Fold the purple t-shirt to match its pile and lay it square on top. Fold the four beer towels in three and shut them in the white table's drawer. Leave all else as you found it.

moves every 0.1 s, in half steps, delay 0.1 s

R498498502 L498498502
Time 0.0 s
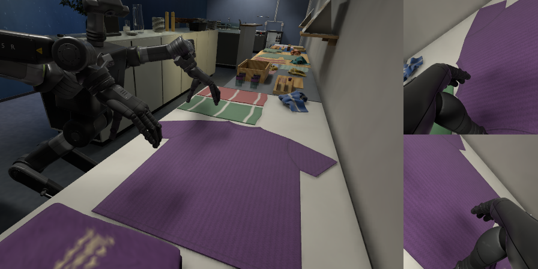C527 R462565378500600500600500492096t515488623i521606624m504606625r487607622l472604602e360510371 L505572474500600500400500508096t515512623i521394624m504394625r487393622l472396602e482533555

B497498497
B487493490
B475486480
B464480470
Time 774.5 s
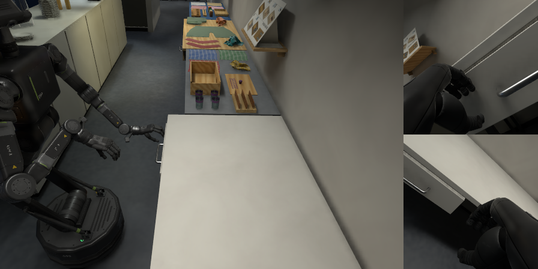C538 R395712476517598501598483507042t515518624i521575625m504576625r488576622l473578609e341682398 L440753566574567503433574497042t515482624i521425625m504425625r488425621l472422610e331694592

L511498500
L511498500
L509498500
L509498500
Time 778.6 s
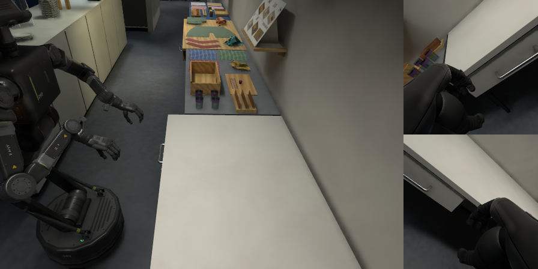C538 R395712476517598501598483507042t515518624i521575625m504576625r488576622l473578609e341682398 L405721563524597501403525496042t515481624i521425625m504425625r488425621l472422610e319674623

L500494500
hold
hold
hold
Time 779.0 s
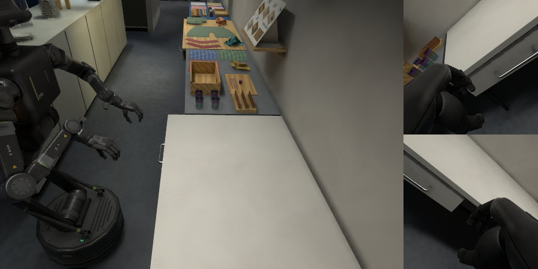C538 R395712476517598501598483507042t515518624i521575625m504576625r488576622l473578609e341682398 L405719563523597501403523496042t515481624i521425625m504425625r488425621l472422610e320672623

hold
hold
hold
hold
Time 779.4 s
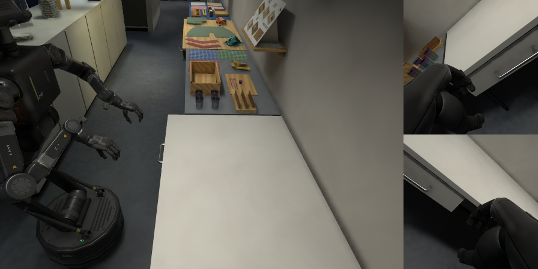C538 R395712476517598501598483507042t515518624i521575625m504576625r488576622l473578609e341682398 L405719563523597501403523496042t515481624i521425625m504425625r488425621l472422610e320672623

hold
hold
hold
hold
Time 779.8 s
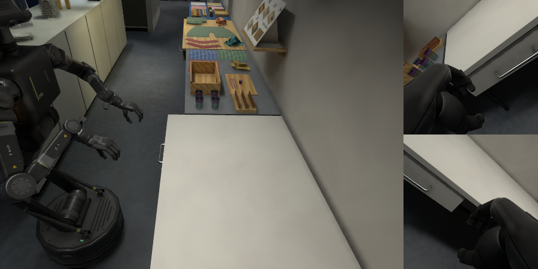C538 R395712476517598501598483507042t515518624i521575625m504576625r488576622l473578609e341682398 L405720563523597501403523496042t515481624i521425625m504425625r488425621l472422610e320672623

done
